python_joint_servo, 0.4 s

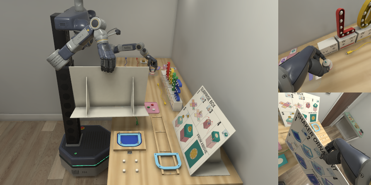R joints 107 83 -49 103 65 -110 42, 266 -568 1222, -5 9 -99, 46 -88 -11, 0, tips 19 47 122, 20 59 126, 5 53 125, -11 48 119, -28 54 110. L joints 31 39 -53 78 33 -60 28, 605 112 940, 0 -34 -94, -100 0 0, 11, tips 15 -29 124, 15 -66 125, 6 -45 63, -10 -43 56, -22 -42 51. Torso joints 672. Base. Camera 330 -1647 1667, 8 88 -47, 100 -7 4
right.servo_j([1.863, 1.454, -0.863, 1.793, 1.131, -1.927, 0.738])
right.gripper.move(0.000)
right.move_thumb(0.019, 0.047, 0.122)
right.move_index(0.020, 0.059, 0.126)
right.move_middle(0.005, 0.053, 0.125)
right.move_ring(-0.011, 0.048, 0.119)
right.move_little(-0.028, 0.054, 0.110)
left.servo_j([0.543, 0.674, -0.925, 1.364, 0.570, -1.055, 0.492])
left.gripper.move(0.011)
left.move_thumb(0.015, -0.029, 0.124)
left.move_index(0.015, -0.066, 0.125)
left.move_middle(0.006, -0.045, 0.063)
left.move_ring(-0.010, -0.043, 0.056)
left.move_little(-0.022, -0.042, 0.051)
torso.move(0.672)
base.move(0.000, 0.000, 0.000)

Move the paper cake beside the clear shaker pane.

right.servo_j([1.863, 1.456, -0.862, 1.791, 1.132, -1.928, 0.737])
right.move_thumb(0.011, 0.076, 0.104)
right.move_index(0.019, 0.032, 0.113)
right.move_middle(0.005, 0.045, 0.121)
right.move_ring(-0.011, 0.045, 0.117)
right.move_little(-0.027, 0.053, 0.110)
left.servo_j([0.579, 0.650, -0.941, 1.260, 0.614, -0.951, 0.393])
left.gripper.move(0.000)
left.move_thumb(0.016, -0.042, 0.120)
left.move_index(0.017, -0.052, 0.121)
